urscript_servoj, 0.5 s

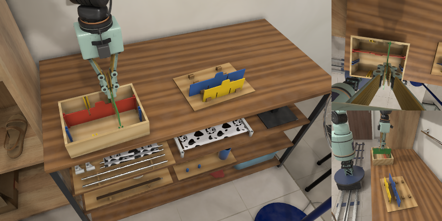R joints 38 31 122 -4 30 -36, 504 -385 167, -6 0 -100, 4 -100 0, 3. Torso joints 101. Camera -143 -349 784, 61 -23 -76, -33 -94 2
servoj([0.6611, 0.5394, 2.1308, -0.0764, 0.5178, -0.6337])
rq_move(250)
set_torso([0.101])

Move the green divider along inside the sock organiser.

servoj([0.6649, 0.5638, 2.1469, -0.0646, 0.4642, -0.6452])
rq_move(255)
